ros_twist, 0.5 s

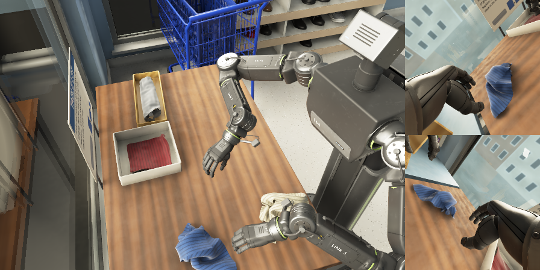R 485 -110 966, 25 8 -97, 92 30 26, 40, tips 12 13 104, 18 66 106, 3 66 105, -11 66 102, -23 68 92. L 525 160 965, 25 -10 -96, -90 36 -27, 40, tips 13 -13 104, 18 -66 105, 3 -66 105, -11 -66 102, -23 -67 92. Base. Camera 791 508 1906, -26 -62 -74, -91 42 -3

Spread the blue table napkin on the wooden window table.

right_twist: {linear: {x: 0.000, y: 0.000, z: 0.000}, angular: {x: 0.00, y: 0.00, z: 0.00}}
right_gripper: {position: 0.040}
right_thumb: {thumb_x: 0.000, thumb_y: 0.000, thumb_z: 0.000}
right_index: {index_x: 0.000, index_y: 0.000, index_z: 0.000}
right_middle: {middle_x: 0.000, middle_y: 0.000, middle_z: 0.000}
right_ring: {ring_x: 0.000, ring_y: 0.000, ring_z: 0.000}
right_little: {little_x: 0.000, little_y: 0.000, little_z: 0.000}
left_twist: {linear: {x: 0.051, y: 0.001, z: -0.119}, angular: {x: 0.12, y: 0.23, z: -0.26}}
left_gripper: {position: 0.042}
left_thumb: {thumb_x: 0.000, thumb_y: 0.002, thumb_z: 0.000}
left_index: {index_x: 0.000, index_y: -0.002, index_z: 0.000}
left_middle: {middle_x: 0.000, middle_y: -0.002, middle_z: 0.000}
left_ring: {ring_x: 0.000, ring_y: -0.002, ring_z: 0.000}
left_little: {little_x: 0.000, little_y: -0.002, little_z: 0.000}
cmd_vel: {linear: {x: 0.000, y: 0.000}, angular: {z: 0.000}}
